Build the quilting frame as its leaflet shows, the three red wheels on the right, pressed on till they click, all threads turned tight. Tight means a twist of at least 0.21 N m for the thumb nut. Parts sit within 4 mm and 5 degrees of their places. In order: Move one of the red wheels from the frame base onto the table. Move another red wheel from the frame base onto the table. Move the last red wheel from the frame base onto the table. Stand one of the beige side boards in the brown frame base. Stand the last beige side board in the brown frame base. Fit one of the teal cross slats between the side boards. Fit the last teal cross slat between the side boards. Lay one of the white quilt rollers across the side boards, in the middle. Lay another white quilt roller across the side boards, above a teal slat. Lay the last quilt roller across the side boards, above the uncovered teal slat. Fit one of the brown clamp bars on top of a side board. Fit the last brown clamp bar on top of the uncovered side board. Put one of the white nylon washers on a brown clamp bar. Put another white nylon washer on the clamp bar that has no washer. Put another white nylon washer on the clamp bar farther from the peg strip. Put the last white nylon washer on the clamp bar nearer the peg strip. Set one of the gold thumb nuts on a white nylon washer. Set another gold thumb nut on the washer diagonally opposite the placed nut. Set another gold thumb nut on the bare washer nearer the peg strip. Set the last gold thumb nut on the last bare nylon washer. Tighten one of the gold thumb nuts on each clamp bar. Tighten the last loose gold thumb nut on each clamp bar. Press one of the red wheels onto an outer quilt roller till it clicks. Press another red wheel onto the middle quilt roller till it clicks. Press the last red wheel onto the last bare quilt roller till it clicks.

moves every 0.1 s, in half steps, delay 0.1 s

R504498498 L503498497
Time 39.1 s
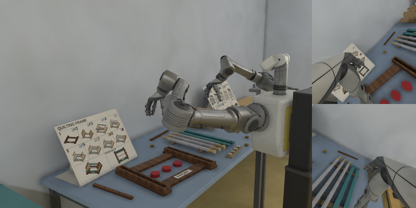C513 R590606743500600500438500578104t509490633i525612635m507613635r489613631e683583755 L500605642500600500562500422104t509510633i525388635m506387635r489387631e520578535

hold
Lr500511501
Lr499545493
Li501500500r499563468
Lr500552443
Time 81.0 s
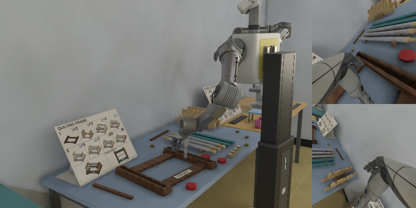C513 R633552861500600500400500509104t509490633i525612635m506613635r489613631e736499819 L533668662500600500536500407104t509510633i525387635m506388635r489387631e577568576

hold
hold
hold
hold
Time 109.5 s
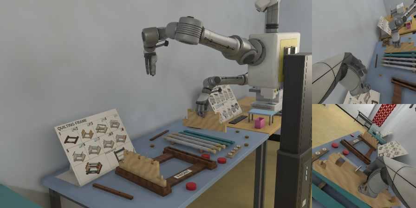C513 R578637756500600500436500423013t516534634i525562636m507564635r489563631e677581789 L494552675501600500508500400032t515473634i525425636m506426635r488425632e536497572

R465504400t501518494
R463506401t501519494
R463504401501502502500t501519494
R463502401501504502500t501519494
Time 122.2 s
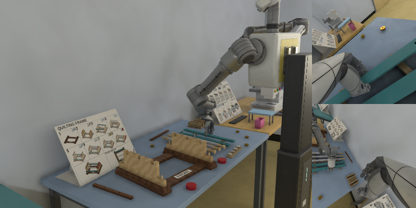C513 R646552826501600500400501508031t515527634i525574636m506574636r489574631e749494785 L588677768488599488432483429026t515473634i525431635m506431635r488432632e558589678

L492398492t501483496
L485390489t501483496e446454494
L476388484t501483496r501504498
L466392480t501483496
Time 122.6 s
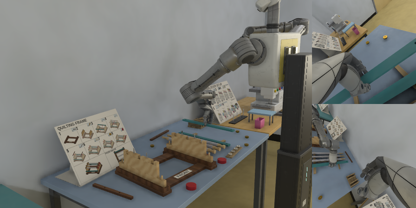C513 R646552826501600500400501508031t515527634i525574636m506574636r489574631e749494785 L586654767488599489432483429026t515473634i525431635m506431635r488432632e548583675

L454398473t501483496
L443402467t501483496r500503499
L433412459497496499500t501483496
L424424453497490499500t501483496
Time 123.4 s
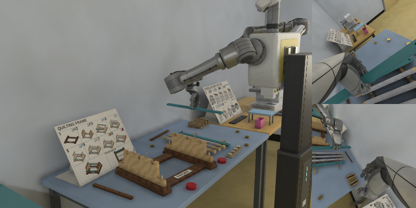C513 R646552826500600500400501508031t515527634i525574636m506574636r489574631e749494785 L559622751490599486444483419026t515473634i525431635m506431635r489432631e525565656

L412474428500468500500t501483496
L414480423498468501500t501483496
L421484418498468501500t501483496
L427488413500468500500t501483496e487472406
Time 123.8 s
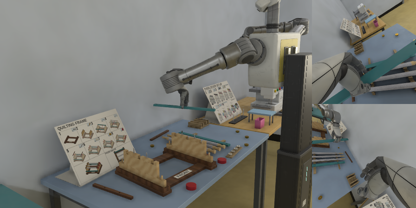C513 R646552826500600500400501508031t515527634i525574636m506574636r489574631e749494785 L540616736494599484465483408026t515473634i525431635m506431635r489432631e519560637

L433490407500468500500t501483496
L441490399498468501500t501483496
L452492394498468501500t501483496
L461494391500468500500t501483496
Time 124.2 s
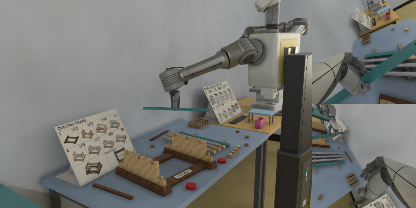C513 R646552826500600500400500508031t515527634i525574636m506574636r489574631e749494785 L527615716497599483487483402026t515473634i525431635m506431635r489432631e518554615

L473494388499468498500t501483496
L482492384497468499500t501483496m500504499
L491494385498468501500t501483496
L497496384500468500500t501483496
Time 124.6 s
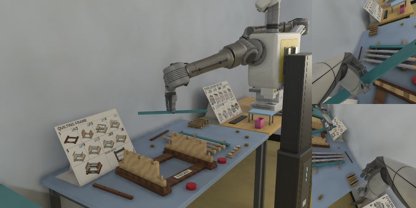C513 R646552826501600500400501508031t515527634i525574636m506574636r489574631e749494785 L522613692502599483510483402026t515473634i525431635m507431635r489432631e523546591

L504498386500468500500t501483496
L508500384498468501500t501483496
L513504384497468499500t501483496
L517508385497468499500t501483496
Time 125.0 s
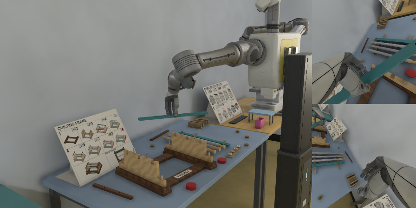C513 R646552826501600500400501508031t515527634i525574636m506574636r489574631e748494786 L523613669505599484533484407026t515473634i525431635m507431635r489432631e532532571

L520514388500466500500t501483496
L523520389500466500500t501483496
L526528390500468500500t501483496
L526538392497468499500t501483496
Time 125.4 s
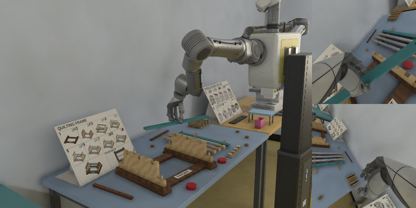C513 R646552826501600500400501508031t515527634i525574636m506574636r489574631e748494786 L528616646509599486554484417026t515473634i525431635m507431635r489432631e542513560

L529550397499472498500t501483496
L526562407499478498500t501483496e523516473
L524576416499484498500t501483496e537558452
L517590432t501483496e546592444
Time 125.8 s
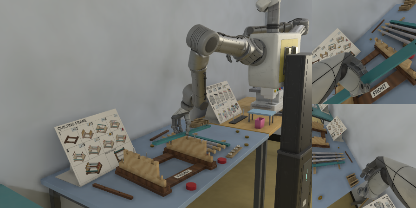C513 R646552826501600500400501508031t515527634i525574636m506574636r489574631e748494786 L533628626511599488568483429026t515473634i525431635m507431635r489432631e547507557

L514598451t501483496e543604452
L512598471t501483496e534608473
L507586486t501483496e528596484
L503566497t501483496e519574494
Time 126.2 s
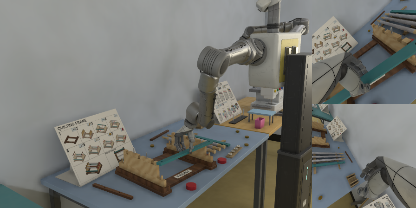C513 R646552826501600500400501508031t515527634i525574636m506574636r489574631e748494786 L536648617512599488569483430026t515473634i525431635m507431635r489432631e556528547

L502542499t501483496e512546497
L502516499t501483496e503518501
Lt501483496
Lt501483496
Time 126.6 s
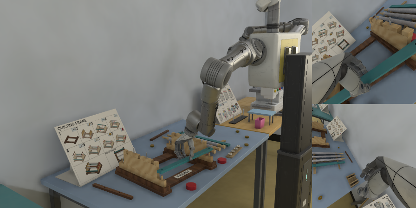C513 R646552826501600500400501508031t515527634i525574636m506574636r489574631e748494786 L536656617512598488569483430026t515473634i525431635m507431635r489432631e559539546

Lt500483496
L502504499503500503500t500483496
L503516497507500506500t500483496
L504520494507500506500t500483496
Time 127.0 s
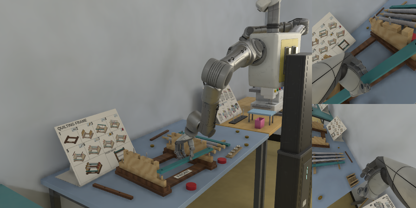C513 R646552826501600500400501508031t515527634i525574636m506574636r489574631e748494786 L536657617511599489570485430026t515473634i525431635m507431635r489432631e560539546

L504512494t500483496
L503508497t500483496
L502512499t500483496
L500512500t500483496
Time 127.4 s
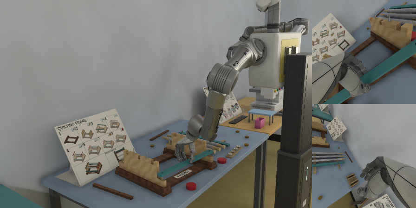C513 R646552826501600500400501508031t515527634i525574636m506574636r489574631e748494786 L536660616509599491570488429026t515473634i525431635m507431635r489432631e565544544

Lt500483496
Lt500483496
Lt500483496
Lt500483496
